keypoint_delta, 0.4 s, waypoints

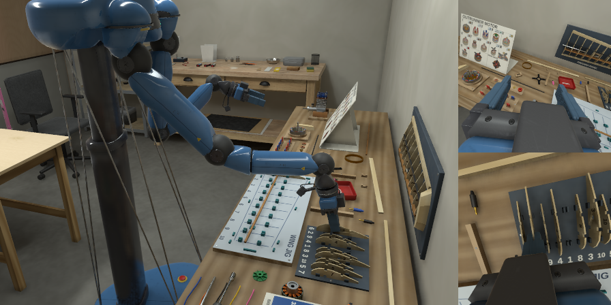R 329 708 1015, 25 97 -8, -32 0 -95, 3. L 135 442 1609, 94 34 -5, -6 0 -100, 94. Base. Camera 752, -1 40 92, 100 2 0

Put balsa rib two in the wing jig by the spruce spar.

R487453535498500495501500504 L500500500 B500500500
